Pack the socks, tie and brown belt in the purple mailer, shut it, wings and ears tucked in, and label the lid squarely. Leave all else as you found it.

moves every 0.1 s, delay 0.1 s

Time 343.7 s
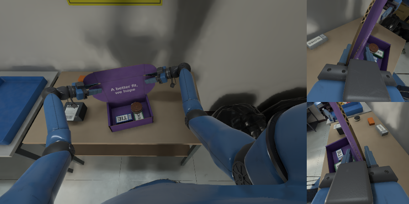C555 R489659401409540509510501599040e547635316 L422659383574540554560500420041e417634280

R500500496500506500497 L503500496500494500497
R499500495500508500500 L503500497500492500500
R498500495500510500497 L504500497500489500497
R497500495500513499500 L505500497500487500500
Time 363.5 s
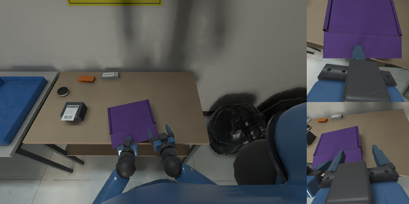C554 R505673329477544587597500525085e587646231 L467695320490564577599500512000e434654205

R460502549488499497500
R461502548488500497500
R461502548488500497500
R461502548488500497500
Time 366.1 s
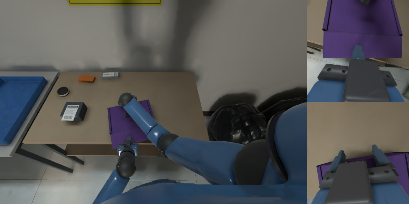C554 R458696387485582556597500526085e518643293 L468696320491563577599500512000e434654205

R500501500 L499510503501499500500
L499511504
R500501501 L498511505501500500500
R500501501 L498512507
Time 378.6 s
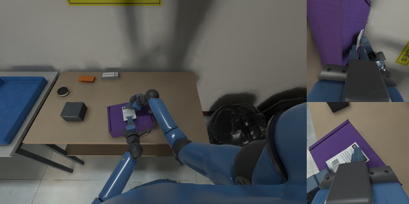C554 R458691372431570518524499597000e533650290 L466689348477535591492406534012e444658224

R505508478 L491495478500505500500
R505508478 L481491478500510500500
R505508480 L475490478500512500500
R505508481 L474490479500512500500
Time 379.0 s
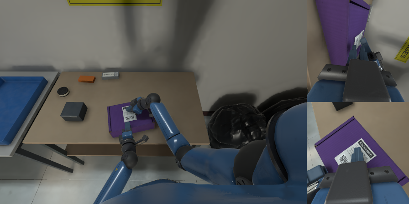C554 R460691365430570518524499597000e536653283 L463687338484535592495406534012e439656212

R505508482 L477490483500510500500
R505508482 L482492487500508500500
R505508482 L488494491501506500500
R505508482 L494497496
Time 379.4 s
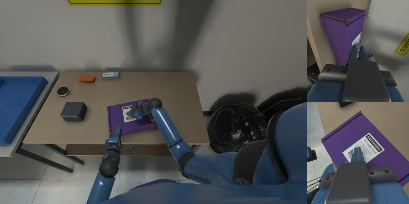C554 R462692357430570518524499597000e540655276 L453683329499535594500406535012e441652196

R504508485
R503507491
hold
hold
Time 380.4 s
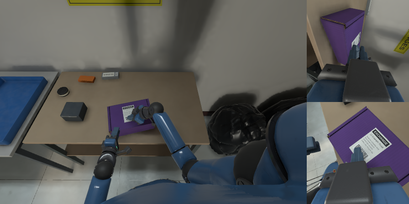C554 R464692351431570517524499597000e542656271 L451682328501534594501406534012e443652194

hold
R500497499 L495495497500500500540
R502486499499500499540 L488489493500500500540
R508476497500500500540 L482485488499500500540
R518473493500500499540 L479481484500500500540
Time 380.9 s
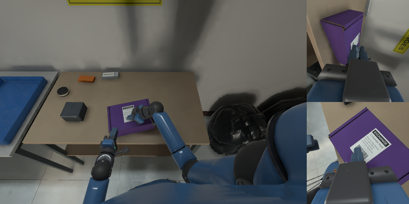C555 R464689350431570517524500597000e542656270 L449679326501534594501406534012e445651191

R530477488500500499540 L482482485500500500540
R539482484500500500540 L487487490500500500528
R543485484500500501540 L493493495
R542486485
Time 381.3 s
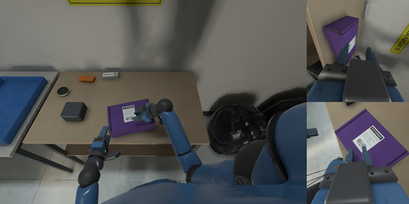C554 R476679346432571517524500597034e546657264 L441672321502535594500406535060e452649187

R533489487
R524492490
R513496495
hold
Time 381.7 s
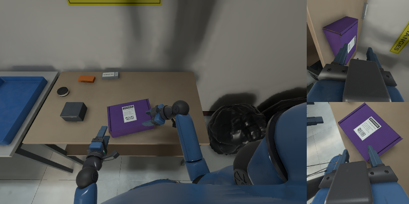C555 R491674340431570517524500597060e549658256 L440672320502535594500406535059e452648186

R500500500
hold
hold
hold
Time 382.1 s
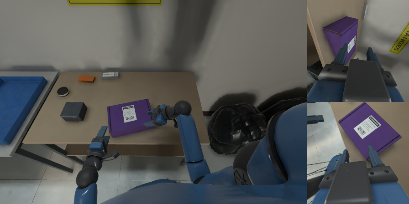C555 R492673340431570517524500597060e550658256 L440672320501535594500406535059e452648186

hold
L500500499
hold
hold
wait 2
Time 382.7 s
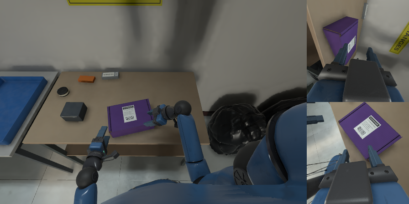C554 R492673340431570517524500597060e550658256 L440672320501535594500406535059e453648186

hold
hold
hold
hold
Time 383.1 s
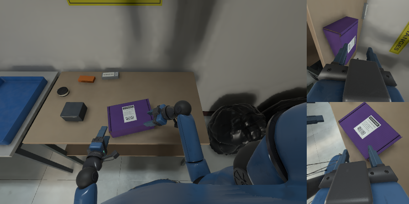C554 R492673340431570517524500597060e550658256 L440672320501535594500406535059e453648186

hold
hold
hold
hold
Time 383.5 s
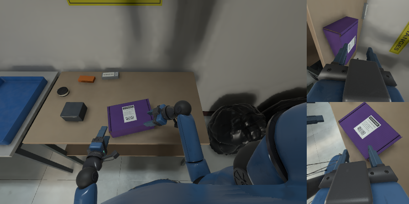C554 R492673340431570517524500597060e550658256 L440672320501535594500406535059e453648186

done
